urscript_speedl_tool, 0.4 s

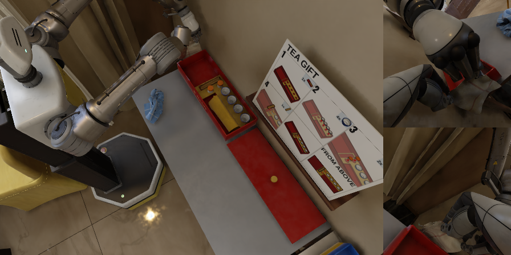R -117 1013 912, 21 97 15, -49 -3 87, 0, tips 17 41 134, 18 57 135, 7 48 68, -11 46 60. L -40 1013 954, 24 97 10, -48 3 88, 0, tips 17 -43 133, 18 -59 135, 7 -49 68, -11 -46 60. Base. Camera 1169, -6 92 39, 100 6 0

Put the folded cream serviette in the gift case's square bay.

speedl(in_tool([0.011, -0.074, 0.031, -0.04, 0.00, 0.01]), a=5) # right
rq_move(255) # right
set_thumb([0.003, -0.002, -0.002]) # right
set_index([0.000, 0.000, 0.000]) # right
set_middle([0.000, 0.000, 0.000]) # right
set_ring([0.000, 0.000, 0.000]) # right
speedl(in_tool([0.011, -0.072, 0.037, -0.02, 0.01, 0.01]), a=5) # left
rq_move(255) # left
set_thumb([0.000, 0.000, 0.000]) # left
set_index([0.000, 0.000, 0.000]) # left
set_middle([0.000, 0.000, 0.000]) # left
set_ring([0.000, 0.000, 0.000]) # left
set_base([0.000, 0.000, 0.000])
